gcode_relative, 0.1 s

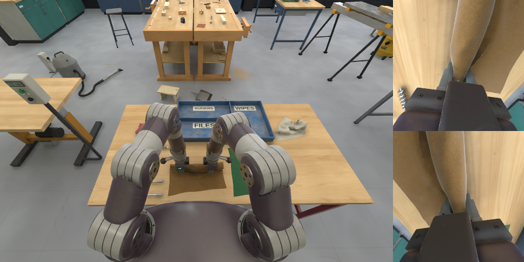R 402 -81 816, 0 1 -100, 100 3 0, 32. L 401 84 818, 0 -2 -100, -100 -2 0, 27. Base. Head 0 52. Camera 19 0 1668, 61 0 -79, 0 -100 0

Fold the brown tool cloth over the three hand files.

T1 G91 G1 X-0.7 Y0.8 Z0.0 A1.0 B-2.3 C0.1 S22.3
T2 G91 G1 X0.1 Y0.3 Z0.3 A-0.7 B-2.2 C0.1 S17.8
